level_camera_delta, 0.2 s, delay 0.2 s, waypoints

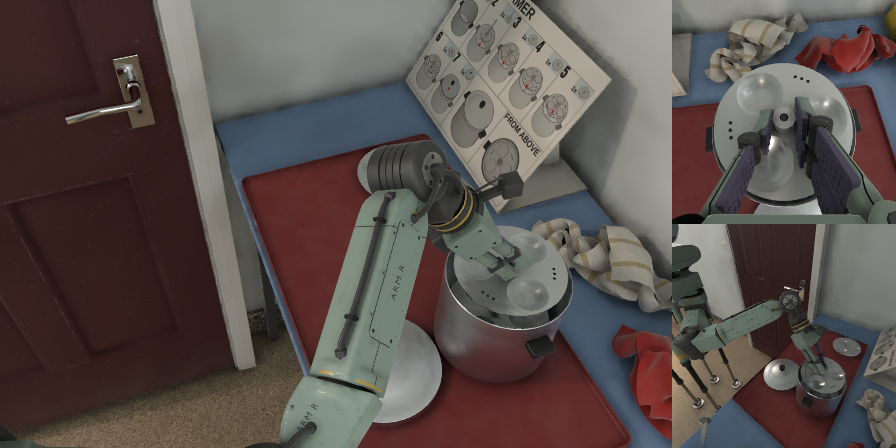R 234 713 565, 63 77 13, 21 0 -98, 21. Camera 914, 0 75 66, 100 0 0

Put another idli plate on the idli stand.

R500554499500504500480
